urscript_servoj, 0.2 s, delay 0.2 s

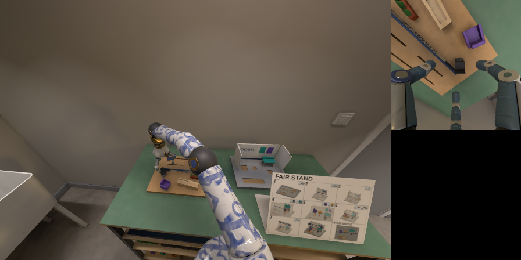R joints -28 60 31 48 -27 78 -56, 533 401 993, -1 -1 -100, -30 96 -1, 88, tips 0 -52 147, 45 26 146, -45 26 147. Torso joints 580. Base. Camera 28 160 1621, 81 8 -58, 10 -100 0
servoj([-0.4953, 1.0406, 0.5367, 0.8413, -0.4711, 1.3694, -0.9745])
rq_move(97)
set_thumb([0.000, -0.052, 0.147])
set_index([0.045, 0.026, 0.146])
set_middle([-0.045, 0.026, 0.147])
set_torso([0.580])
set_base([0.000, 0.000, 0.0000])

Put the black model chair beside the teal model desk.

servoj([-0.5349, 1.1286, 0.5267, 0.7885, -0.4885, 1.3324, -1.0060])
set_middle([-0.046, 0.026, 0.147])
set_base([0.000, 0.000, 0.0001])
